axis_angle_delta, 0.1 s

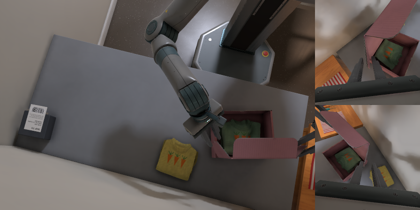R 693 -170 285, 31 47 -82, 83 -56 -1, 30. L 637 164 216, 47 -32 -82, -56 -83 0, 30. Base. Camera 797 -349 1245, -18 -5 -98, -27 96 0

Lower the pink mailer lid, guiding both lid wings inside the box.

right position: -0.3 0.7 -1.2; rotation: 0.04 -0.12 -0.99 3.5; gripper: 2.6
left position: 0.0 0.0 0.0; rotation: 0.01 0.12 -0.99 0.5; gripper: 2.5
base: 0.0 0.0 0.0
